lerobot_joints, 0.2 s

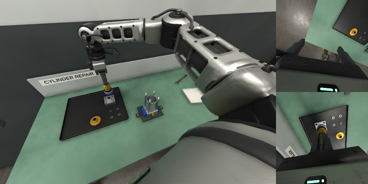R joints 102 23 -102 76 -77 85 -26, 522 -107 181, 0 0 -100, -98 21 0, 15. L joints -32 133 36 111 123 -75 42, 395 257 252, 0 0 -100, 0 -100 0, 110. Torso joints 450. Base. Head -33 45. Camera 109 -44 476, 59 -39 -71, -54 -84 0
{"right_j1.pos": 102.0, "right_j2.pos": 22.9, "right_j3.pos": -102.4, "right_j4.pos": 75.9, "right_j5.pos": -77.4, "right_j6.pos": 85.4, "right_j7.pos": -26.4, "right_grip.pos": 14, "left_j1.pos": -31.6, "left_j2.pos": 133.0, "left_j3.pos": 36.4, "left_j4.pos": 111.5, "left_j5.pos": 122.8, "left_j6.pos": -74.9, "left_j7.pos": 41.9, "left_grip.pos": 100, "t1.pos": 450.5, "forward.pos": 0.0, "left.pos": 0.0, "turn_left.pos": 0.0, "pan.pos": -33.0, "tilt.pos": 44.9}

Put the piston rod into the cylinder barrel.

{"right_j1.pos": 105.0, "right_j2.pos": 31.2, "right_j3.pos": -100.6, "right_j4.pos": 87.3, "right_j5.pos": -77.0, "right_j6.pos": 87.8, "right_j7.pos": -23.0, "right_grip.pos": 0, "left_j1.pos": -31.7, "left_j2.pos": 132.9, "left_j3.pos": 36.2, "left_j4.pos": 111.8, "left_j5.pos": 122.5, "left_j6.pos": -74.5, "left_j7.pos": 42.1, "left_grip.pos": 100, "t1.pos": 452.9, "forward.pos": 0.0, "left.pos": 0.0, "turn_left.pos": 0.0, "pan.pos": -32.9, "tilt.pos": 44.9}
